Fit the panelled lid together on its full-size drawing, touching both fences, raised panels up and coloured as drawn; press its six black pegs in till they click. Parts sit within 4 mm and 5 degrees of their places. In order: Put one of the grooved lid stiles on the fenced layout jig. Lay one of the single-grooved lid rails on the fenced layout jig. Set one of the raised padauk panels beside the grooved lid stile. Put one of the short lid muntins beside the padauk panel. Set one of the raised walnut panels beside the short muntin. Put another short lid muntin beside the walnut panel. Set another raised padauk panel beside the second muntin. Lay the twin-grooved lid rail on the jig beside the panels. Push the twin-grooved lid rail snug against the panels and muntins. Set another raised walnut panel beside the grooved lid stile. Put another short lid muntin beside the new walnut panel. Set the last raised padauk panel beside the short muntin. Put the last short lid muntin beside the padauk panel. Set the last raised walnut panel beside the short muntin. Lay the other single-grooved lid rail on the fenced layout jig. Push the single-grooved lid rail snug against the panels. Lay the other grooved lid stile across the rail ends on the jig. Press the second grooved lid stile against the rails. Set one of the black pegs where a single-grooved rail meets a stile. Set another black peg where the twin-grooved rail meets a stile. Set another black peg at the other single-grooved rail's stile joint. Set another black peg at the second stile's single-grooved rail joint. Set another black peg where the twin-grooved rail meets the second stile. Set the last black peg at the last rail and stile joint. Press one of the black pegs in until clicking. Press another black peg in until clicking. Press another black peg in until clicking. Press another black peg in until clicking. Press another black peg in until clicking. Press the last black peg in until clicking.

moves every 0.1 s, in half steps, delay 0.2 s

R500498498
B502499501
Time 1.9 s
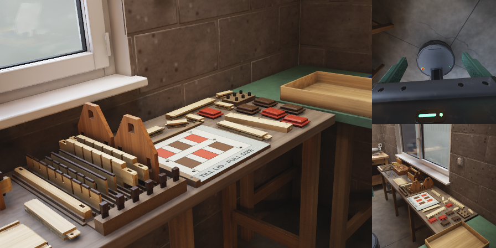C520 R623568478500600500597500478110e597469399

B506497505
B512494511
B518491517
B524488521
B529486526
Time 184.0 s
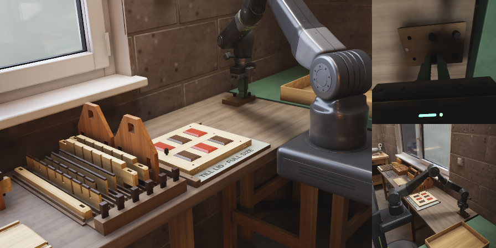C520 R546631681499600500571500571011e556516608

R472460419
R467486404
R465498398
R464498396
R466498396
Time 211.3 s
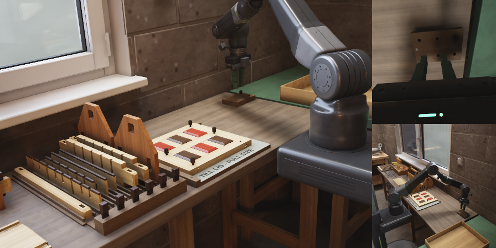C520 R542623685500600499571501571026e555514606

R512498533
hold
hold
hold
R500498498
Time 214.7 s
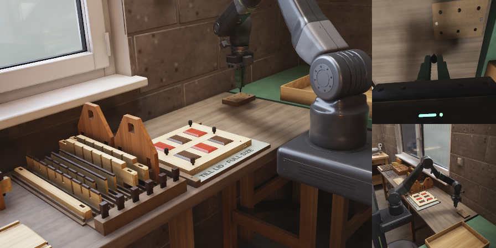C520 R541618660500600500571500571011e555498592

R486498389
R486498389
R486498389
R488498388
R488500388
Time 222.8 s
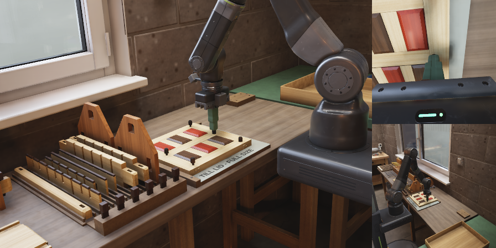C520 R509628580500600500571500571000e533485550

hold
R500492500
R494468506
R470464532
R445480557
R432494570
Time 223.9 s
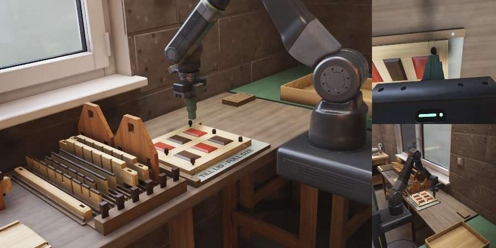C520 R492624598500600500571500571000e529490557

R500516498
R502520498
R502524498
R502526500
R500524498
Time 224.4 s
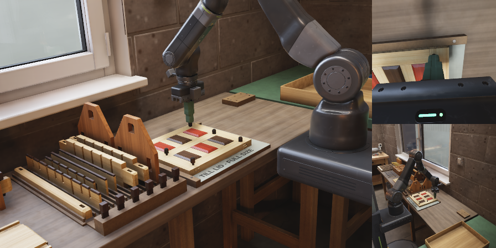C520 R491628599500600500571500571000e526493559

hold
hold
R498492496
R491466488
R466462462
R441480435
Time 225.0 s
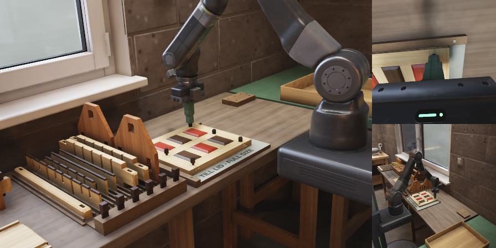C520 R490627599500600500571500571000e526494559

R426496424
R426498424
R428498424
R428498424
R428498424
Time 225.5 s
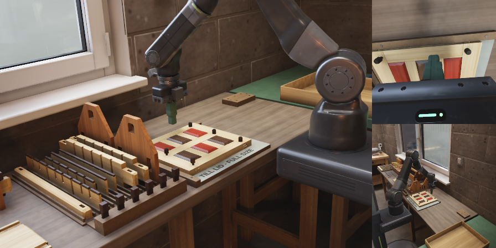C520 R475623584500600500571500571000e521493548

R430502428
R447510445
R466518464
R485520483
R496518494
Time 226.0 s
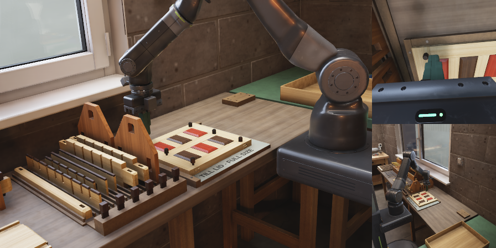C520 R456624565500600500571499571000e513498537

R502516502
R502520502
R502522500
R500522500
R502524500
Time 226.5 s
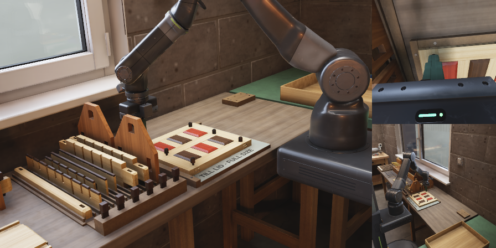C520 R454628563500600500571500571000e510501536

hold
hold
R504492500
R510466493
R534462468
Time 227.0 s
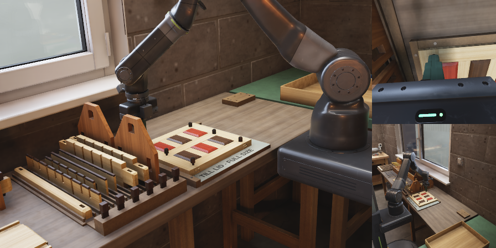C520 R454628562500600500571500571000e509501536

R563478441
R574492430
R573500434
R555510449
R536518466
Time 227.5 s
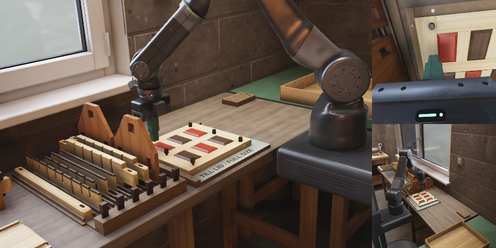C520 R466623550500600500571500571000e518492530

R519520483
R508518496
R502516500
R502520502
R502526502
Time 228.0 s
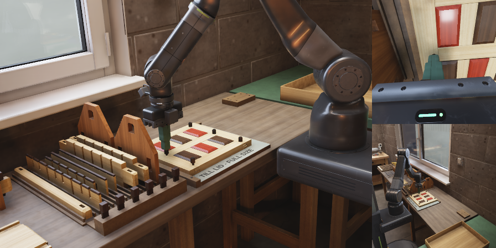C520 R472627543500600500571500571000e519490525

R502526502
R500524502
hold
hold
R502494500
R510468493
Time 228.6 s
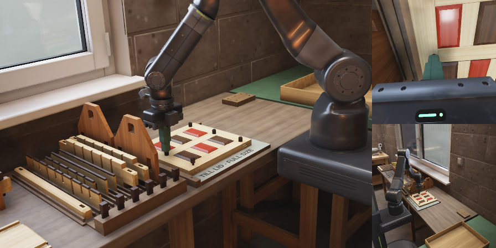C520 R473628543500600500571500571000e518491525

R534464468
R561478443
R572492430
R571498432
R555510447
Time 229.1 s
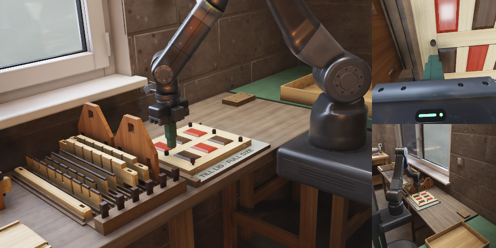C520 R479623537500600500571500571000e525486521

R536520466
R517520485
R506518498
R502516502
R500518502
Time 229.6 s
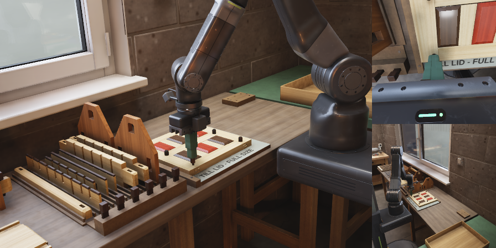C520 R491626524500600500571500571000e529484513

R500522502
R500522502
R500524502
hold
hold
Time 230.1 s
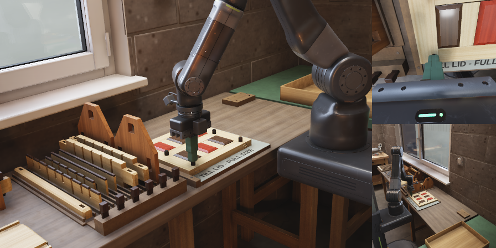C520 R491628524500600500571500571000e527485513

R500494502
R500464504
R506430508
R515412515500500500540
R525412527500500500540
R532418536500500500540
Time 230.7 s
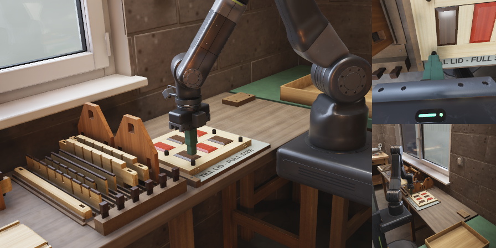C520 R492621525500600500571500571000e534480514

R540422544500500500540
R543426548500500500540
R545430548500500500540
R542432546502500500540
R536442540502500498540
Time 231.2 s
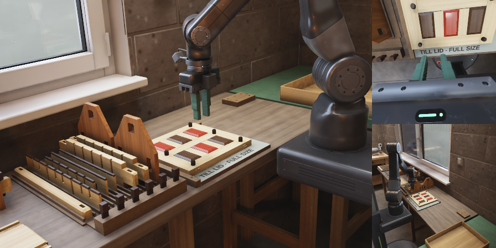C520 R500599535500600500571501571036e559469521

R530454530500500498535
R515476517
R506492506
hold
hold
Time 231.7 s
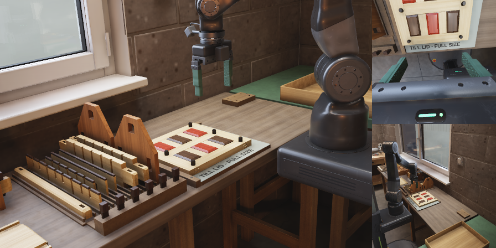C520 R509585544500600500571500571110e576466523

hold
hold
hold
hold
hold
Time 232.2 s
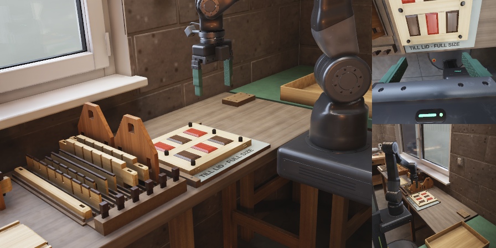C520 R509585544500600500571500571110e576466523

hold
hold
hold
hold
hold
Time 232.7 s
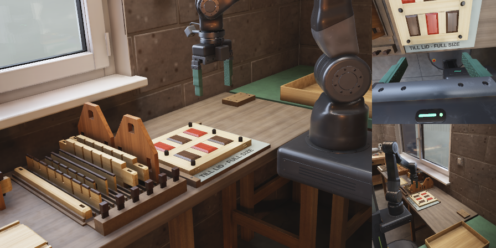C520 R509585544500600500571500571110e576466523

done
